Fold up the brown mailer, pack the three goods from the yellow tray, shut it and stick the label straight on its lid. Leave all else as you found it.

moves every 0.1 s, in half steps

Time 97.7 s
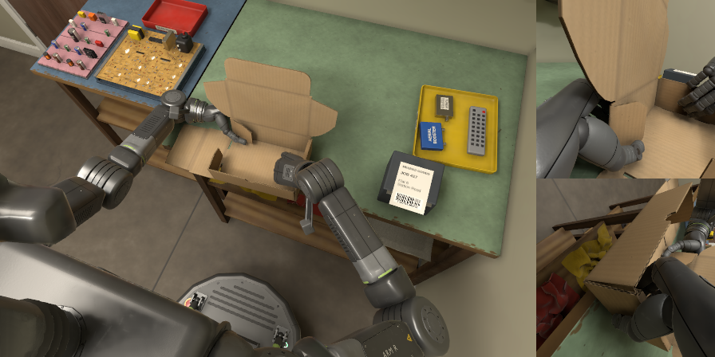C565 R506704345533583544407520532006t515533625i521556626m504552624r487555622l480531575e550669253 L474704378564549441423544454038t519477624i521425625m504425625r488424621l472422609e398671330

Rt501504500i501500500m500500499l502501504 Lt484517500
R504512499t500501500i500497500m500499500l501500501 Lt483518500
R504500499t500499500i499497500m500499501l500500501
R504466499488504511500t500499500i499500500m500500501r500502500l500501501 Lt482519499
R504430499481506519500t500498499i499502500m500501500r500503500l499501501 Lt482519499
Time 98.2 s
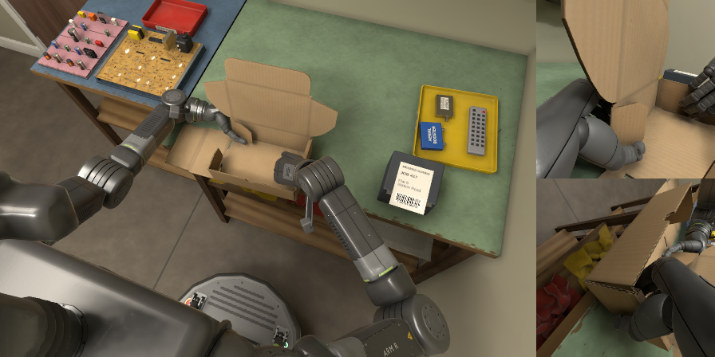C565 R506702345533585541407520532009t515532625i521557626m504554626r487555622l479532575e550668254 L474704378564549441423544454039t519479624i521425625m504425625r488424621l472422609e398671330

R505400504469506530500t500497500i500503500m500501499r500503500l499501501 Lt481519498
R506396506463506537500t500495500i500506500m500506499r500507500l499507513 Lt480519498
R515424505462504540500t500493500i500510500m500512500r500511500l498520526
R523464501468502540500t500496500i500508500m500512500r500509500l498525526 Lt480520498
R530496499471500539500t500499499m500507500l497522517 Lt479519498
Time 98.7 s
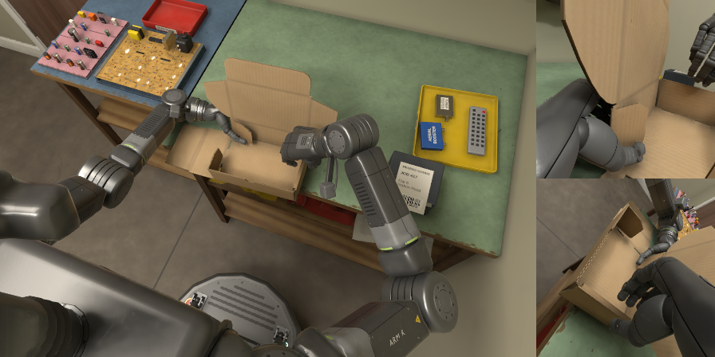C565 R508685344511598518405504532024t515526625i520565626m504564625r487565622l479545596e552661263 L474704378564549441423544453040t519480624i521425625m504425625r488424621l472422609e398671330

R530506499474500536500m500501500l496513507
R521516500482500524500l497511504 Lt478520497
R510524501l497508503
R502530501497500501500 Lt477520497
R500528500l499503501
